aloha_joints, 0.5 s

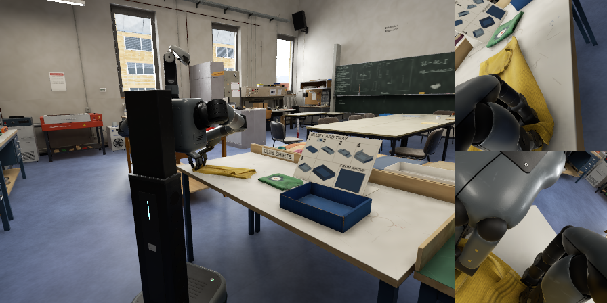R joints 75 15 -87 69 101 -40 -32, 536 165 818, -2 -2 -100, -1 100 -2, 0, tips 15 35 123, 24 48 124, 6 50 125, -13 48 121. L joints 23 69 -47 119 93 -50 -52, 430 156 818, 1 -7 -100, -3 100 -7, 0, tips 16 -42 123, 24 -58 124, 6 -57 124, -13 -52 121. Torso joints 669. Base. Camera -909 -772 1292, 87 44 -22, 45 -89 -2
[0.401, 1.198, -0.819, 2.079, 1.629, -0.864, -0.906, 0.00, 0.016, -0.042, 0.123, 0.024, -0.058, 0.124, 0.006, -0.057, 0.124, -0.013, -0.052, 0.121, 1.310, 0.258, -1.518, 1.198, 1.755, -0.697, -0.561, 0.00, 0.015, 0.035, 0.123, 0.024, 0.048, 0.124, 0.006, 0.050, 0.125, -0.013, 0.048, 0.121, 0.669, 0.000, 0.000, 0.000]

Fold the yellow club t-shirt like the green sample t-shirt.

[0.414, 1.231, -0.794, 2.128, 1.639, -0.886, -0.859, 0.00, 0.022, -0.078, 0.102, 0.023, -0.037, 0.114, 0.006, -0.044, 0.118, -0.013, -0.052, 0.121, 1.339, 0.308, -1.508, 1.276, 1.746, -0.709, -0.513, 0.00, 0.022, 0.074, 0.103, 0.021, 0.026, 0.112, 0.006, 0.036, 0.118, -0.013, 0.048, 0.121, 0.669, 0.000, 0.000, 0.000]
